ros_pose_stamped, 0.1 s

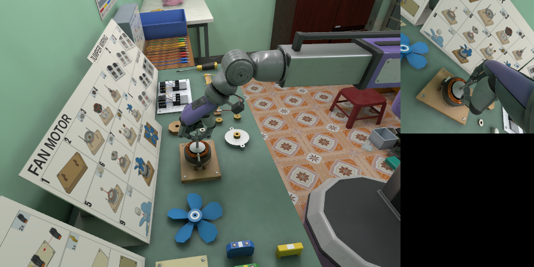R 813 27 84, 0 -1 -100, 100 1 0, 0, tips 18 37 104, 19 55 103, 7 33 71, -8 29 64, -17 30 57. Base. Camera 816 528 538, -2 -76 -65, -99 9 -7
pose: {position: {x: 0.8129, y: 0.0272, z: 0.0840}, orientation: {x: 0.704, y: 0.711, z: -0.001, w: 0.003}}
gripper: {position: 0.0000}
thumb: {thumb_x: 0.0176, thumb_y: 0.0374, thumb_z: 0.1043}
index: {index_x: 0.0194, index_y: 0.0549, index_z: 0.1033}
middle: {middle_x: 0.0069, middle_y: 0.0329, middle_z: 0.0706}
ring: {ring_x: -0.0081, ring_y: 0.0286, ring_z: 0.0643}
little: {little_x: -0.0172, little_y: 0.0305, little_z: 0.0570}
base: {forward: 0.0000, left: 0.0000, turn_left: 0.000}

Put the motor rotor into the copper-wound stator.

pose: {position: {x: 0.8129, y: 0.0271, z: 0.0793}, orientation: {x: 0.704, y: 0.711, z: -0.001, w: 0.003}}
thumb: {thumb_x: 0.0181, thumb_y: 0.0419, thumb_z: 0.1011}
index: {index_x: 0.0206, index_y: 0.0491, index_z: 0.0996}
middle: {middle_x: 0.0068, middle_y: 0.0329, middle_z: 0.0710}
ring: {ring_x: -0.0082, ring_y: 0.0289, ring_z: 0.0634}
little: {little_x: -0.0163, little_y: 0.0310, little_z: 0.0580}
